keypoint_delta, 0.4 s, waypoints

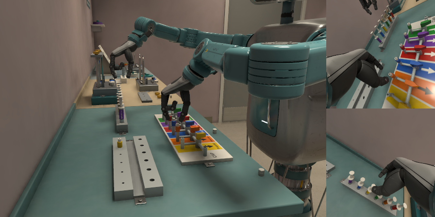R -162 141 1017, 5 97 -24, -98 0 -20, 21, tips 15 22 124, 15 72 125, 6 44 74. L 36 239 775, 0 100 0, 91 0 -41, 16, tips 15 -25 124, 15 -69 125, 6 -44 70. Base. Camera 335, 0 26 96, 100 0 0

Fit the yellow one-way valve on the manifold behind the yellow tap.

R500501500504500500496500498t500500500i500500500m500500500 L357515442496499501504499497t500500500i500501500m500500503 B500500500
